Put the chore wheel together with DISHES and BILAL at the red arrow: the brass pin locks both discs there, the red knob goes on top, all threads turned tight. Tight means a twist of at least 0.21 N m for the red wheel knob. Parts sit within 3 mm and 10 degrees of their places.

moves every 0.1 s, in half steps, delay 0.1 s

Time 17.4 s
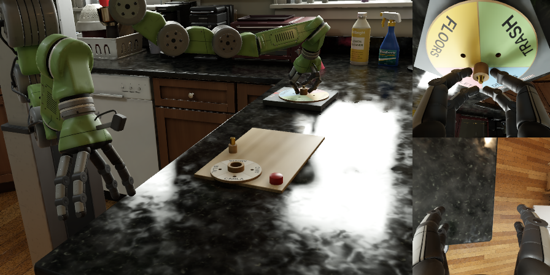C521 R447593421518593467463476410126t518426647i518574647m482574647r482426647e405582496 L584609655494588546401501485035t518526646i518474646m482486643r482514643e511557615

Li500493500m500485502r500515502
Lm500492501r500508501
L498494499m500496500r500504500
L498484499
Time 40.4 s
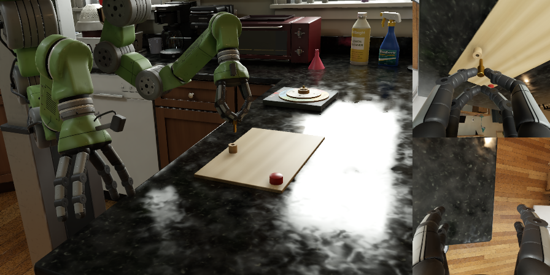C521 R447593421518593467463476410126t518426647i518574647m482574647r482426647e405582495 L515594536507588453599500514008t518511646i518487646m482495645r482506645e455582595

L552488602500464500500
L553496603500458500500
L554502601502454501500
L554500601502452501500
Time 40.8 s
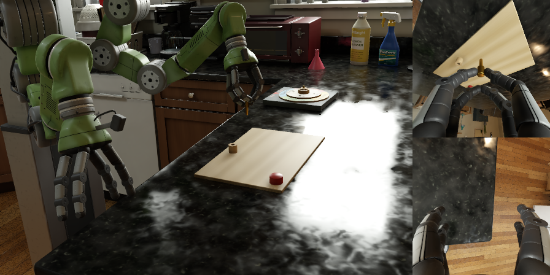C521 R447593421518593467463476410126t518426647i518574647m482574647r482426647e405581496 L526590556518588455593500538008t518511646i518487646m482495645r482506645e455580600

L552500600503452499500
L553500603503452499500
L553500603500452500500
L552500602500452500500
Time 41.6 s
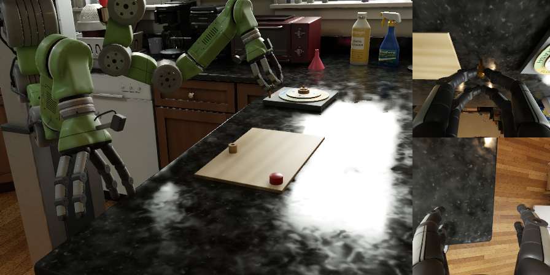C521 R447593421518593467463476410126t518426647i518574647m482574647r482426647e405581496 L550590599541588477547501588008t518511646i518487646m482495645r482506645e464581607

L550500601501452498500
L550498601501452498500
L551498604503452499500e543486526
L551500604503454499500e545482527
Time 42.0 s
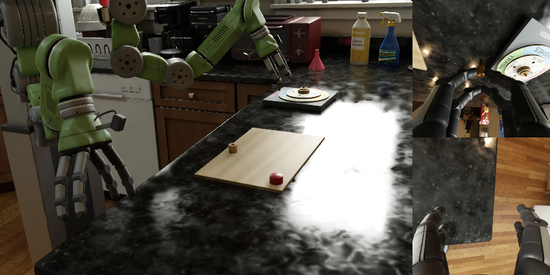C521 R447593421518593467463476410126t518426647i518574647m482574647r482426647e405581496 L563590624547588495510501600008t518511646i518487646m482495645r482506645e474580614

L550500601501460498500e546480530
L548500600501466498500
L547508598501474498500
L545520588501482498500
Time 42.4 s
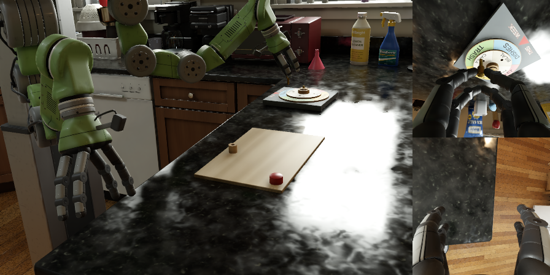C521 R447593421518593467463476410126t518426647i518574647m482574647r482426647e405581496 L574590646546589508483501598008t518511646i518487646m482495645r482506645e484575621

L532534561
L514542534
L504534513
L500518504501498498500
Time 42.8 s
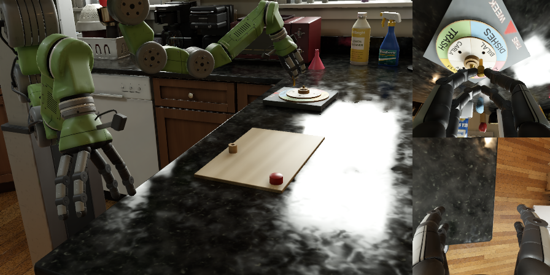C521 R447593422518593467463476410126t518426647i518574647m482574647r482426647e405581496 L580597657545589510477501597008t518511646i518487646m482495645r482506645e487575625

L500506500
L498502499
hold
hold
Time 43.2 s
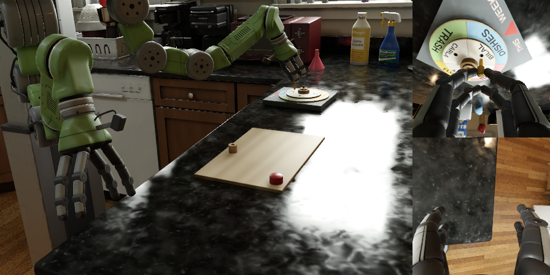C521 R447593421518593467463476410126t518426647i518574647m482574647r482426647e405581496 L580600658546588510476501597008t518511646i518487646m482495645r482506645e486576625

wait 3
L496496498
hold
L496498498
L496498498
hold
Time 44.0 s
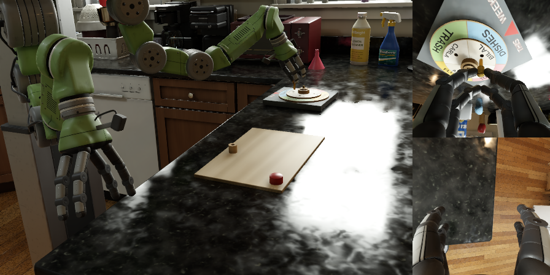C521 R447593421518593467463476410126t518426647i518574647m482574647r482426647e405581496 L580599658546588511476501597008t518511646i518487646m482495645r482506645e486576624

hold
L494506499
L490514502
L490518502
L495520502
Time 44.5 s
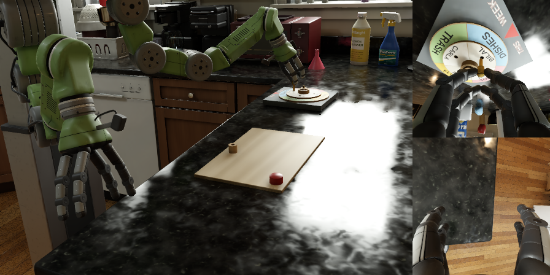C521 R447593421518593467463476410126t518426647i518574647m482574647r482426647e405581496 L579602658546588510476501597008t518511646i518487646m482495645r482506645e485578624

L498522499
L498522499
L498518499
L497512501
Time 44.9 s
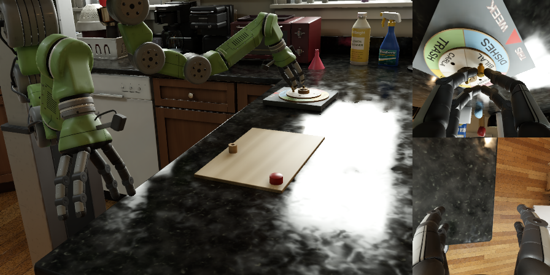C521 R447593421518593467463476410126t518426647i518574647m482574647r482426647e405581496 L579606658546588511476501597008t518511646i518487646m482495645r482506645e484580624

L497504501
L496500498
hold
L498500499
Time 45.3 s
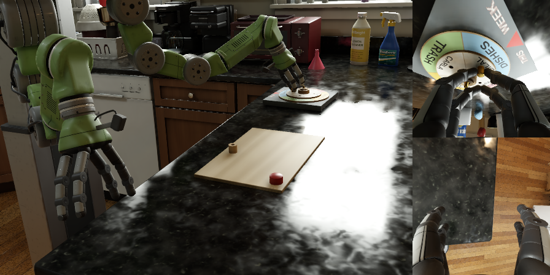C521 R447593421518593467463476410126t518426647i518574647m482574647r482426647e405581496 L579608658546588511476501597008t518511646i518487646m482495645r482506645e484580624

hold
hold
L498498499t500491496i500513495m500510495r500490495
Lt500497499i500504499m500504499r500496499
Lt500501500i500499500m500499500r500501500
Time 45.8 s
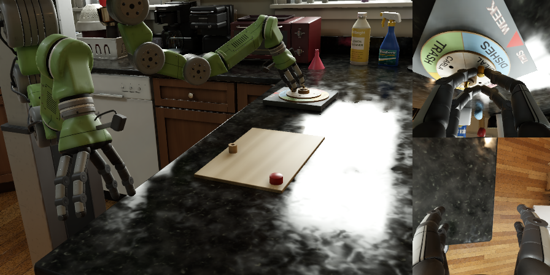C521 R447593421518593467463476410126t518426647i518574647m482574647r482426647e405581496 L579608658546588511476501597009t518511646i518487646m482494645r482506645e484580624

Lt500501500i500499500m500499500r500501500
Lt500502500i500498500m500498500r500502500
Lt500502500i500498500m500498500r500502500
L497496501t500505500i500495500m500493500r500507500
Lt500506500i500495500m500492500r500508500
Lt500503500i500497500m500493501
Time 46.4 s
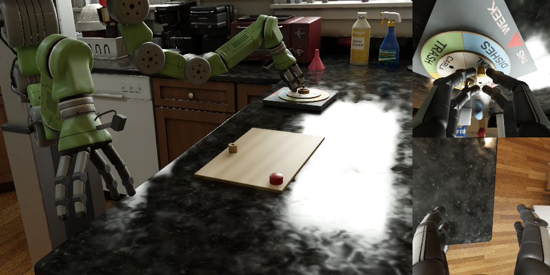C521 R447593421518593467463476410126t518426647i518574647m482574647r482426647e405581496 L579608658546588510476501597018t518516647i518482647m482489646r482511646e484580624

Li500501500m500495501r500504501
L498496499t500502500i500499500m500494501r500505501
L498486499t500506500i500495500m500490500r500509500
L497470496m500489500
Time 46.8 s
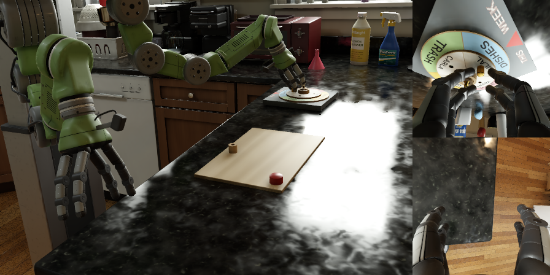C521 R447593421518593467463476410126t518426647i518574647m482574647r482426647e405581496 L579607658546588510476501597023t518520647i518480647m482483647r482518647e484580624

L495442488m500493500r500505500
L489426472m500498500
L481436439499498502500m500501500
L474460409498498504500
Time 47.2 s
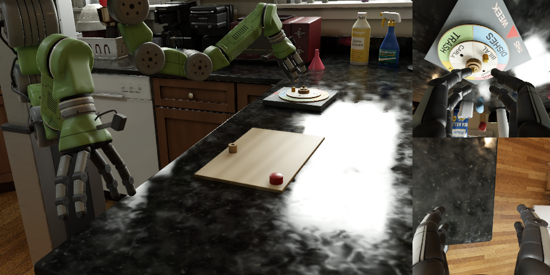C521 R447593422518593467463476410126t518426647i518574647m482574647r482426647e405581496 L578595654546588511476501597033t518524647i518476647m482474647r482524647e485577623

L472478392497496505500
L470492386496494507500
L470498386494492508500
L469500388493490510500
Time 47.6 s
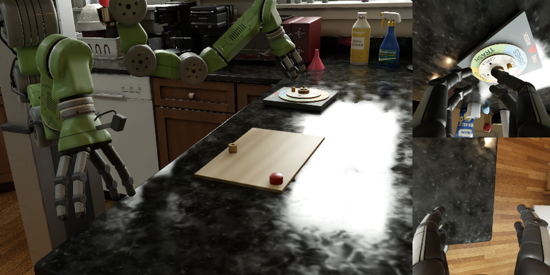C521 R447593421518593467463476410126t518426647i518574647m482574647r482426647e405581496 L572592631543590511473502596033t518524647i518476647m482475647r482524647e482577614

L471500389492490512500
L471500389492490512500
L470500386492488512500
Re501502498 L470502386492488512500e492482458
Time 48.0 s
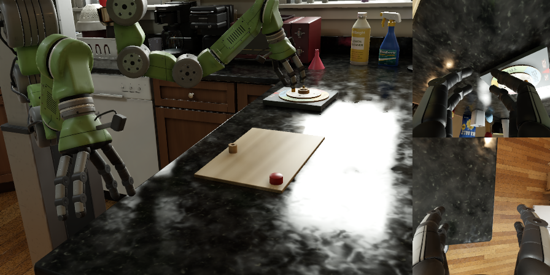C521 R447593421518593467463476410126t518426647i518574647m482574647r482426647e405581496 L566592607535593509465504594033t518524647i518476647m482475647r482524647e480577604

L471500389492490512500
L471500389493490510500
L471500389493488510500
L470498391492488512500
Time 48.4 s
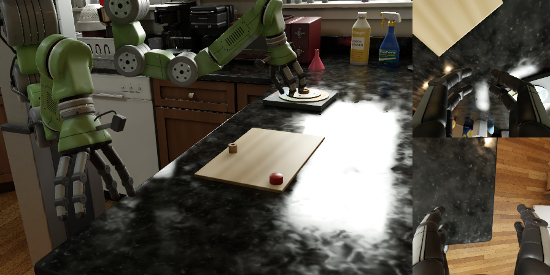C521 R447593421518593467463476410126t518426647i518574647m482574647r482426647e405582495 L559592583528596507457506590033t518524647i518476647m482475647r482524647e479573595

L470498391494490513500
L472498392495490511500
L471498389493488510500
L470500391493488510500
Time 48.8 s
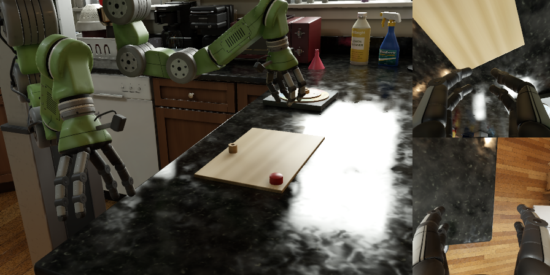C521 R447593421518593467463476410126t518426647i518574647m482574647r482426647e405582495 L553592559519598506448505586033t518524647i518476647m482475647r482524647e480569585

L470500391495490511500
L472498392495488511500
L472498392495488511500
L470500391493488510500
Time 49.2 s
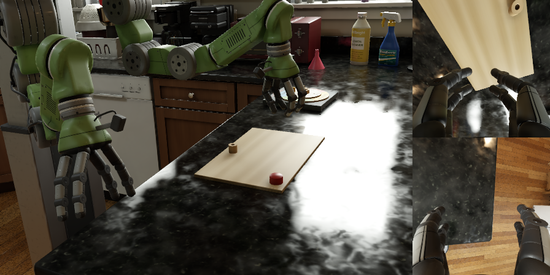C521 R447593421518593467463476410126t518426647i518574647m482574647r482426647e405582496 L547592535511599504440503580033t518524647i518476647m482475647r482524647e482564574

L472504392494490508500
L472508392496490509500
L471516393496492509500
L472524396495494506500
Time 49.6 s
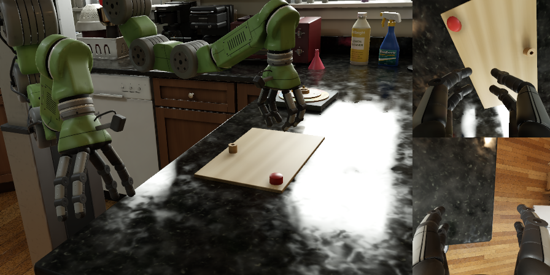C521 R447593421518593467463476410126t518426647i518574647m482574647r482426647e405582496 L541594511503600503434500575033t518524647i518475647m482475647r482524647e486560560

L473532402495496502500
L473536410496496500500
L478534428496498500500
L486526448
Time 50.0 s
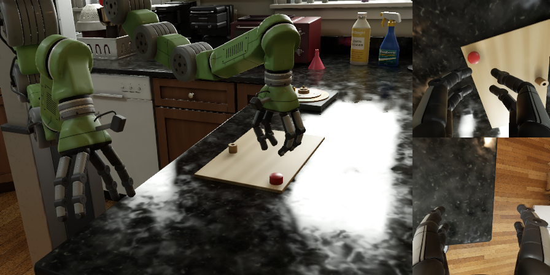C521 R447594421518593467463476410126t518426647i518574647m482574647r482426647e405582496 L535601490500600502431498573033t518524647i518475647m482475647r482524647e487559547

L493518470
L496510485
L499504497
hold
